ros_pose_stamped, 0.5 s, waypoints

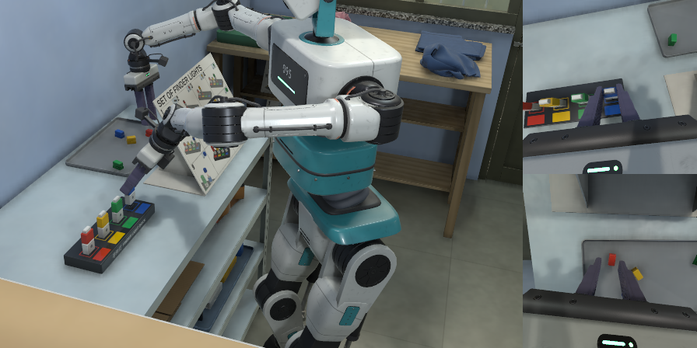R 343 -629 63, -10 10 -99, 70 71 0, 37. L 489 -183 95, 44 -35 -83, -62 -78 0, 29. Base. Camera 708 1246 962, -33 -80 -50, -93 35 4
right_pose: {position: {x: 0.3428, y: -0.6294, z: 0.0632}, orientation: {x: -0.379, y: -0.923, z: -0.024, w: 0.066}}
right_gripper: {position: 0.0367}
left_pose: {position: {x: 0.4892, y: -0.1825, z: 0.0950}, orientation: {x: 0.903, y: -0.317, z: 0.275, w: 0.096}}
left_gripper: {position: 0.0288}
base: {forward: 0.0000, left: 0.0000, turn_left: 0.000}

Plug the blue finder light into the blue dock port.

right_pose: {position: {x: 0.3431, y: -0.6294, z: 0.0637}, orientation: {x: -0.381, y: -0.922, z: -0.025, w: 0.065}}
left_pose: {position: {x: 0.4892, y: -0.1825, z: 0.0790}, orientation: {x: 0.902, y: -0.319, z: 0.274, w: 0.095}}
left_gripper: {position: 0.0178}
base: {forward: -0.0006, left: 0.0000, turn_left: 0.000}
